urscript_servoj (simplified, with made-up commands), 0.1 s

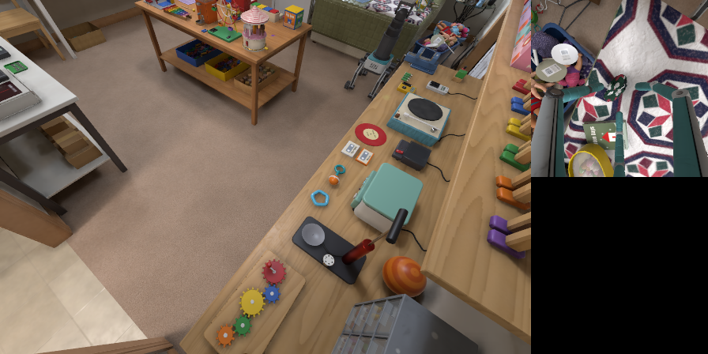R joints 85 17 -89 77 76 -90 -28, 693 -55 708, -1 -10 -99, 3 99 -10, 69, tips 0 -41 200, 36 20 199, -36 20 200. Torso joints 237. Base. Camera -2877 -456 1661, 47 30 -83, 61 -79 6
servoj([1.4921, 0.2917, -1.5601, 1.3364, 1.3261, -1.5651, -0.4849])
rq_move(154)
set_thumb([0.000, -0.041, 0.200])
set_index([0.036, 0.020, 0.199])
set_middle([-0.036, 0.020, 0.200])
set_torso([0.237])
set_base([0.000, 0.000, 0.0000])

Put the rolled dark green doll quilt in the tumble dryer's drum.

servoj([1.4556, 0.2803, -1.5909, 1.2882, 1.3008, -1.5013, -0.4807])
rq_move(153)
set_index([0.036, 0.021, 0.199])
set_middle([-0.035, 0.020, 0.200])
set_torso([0.239])
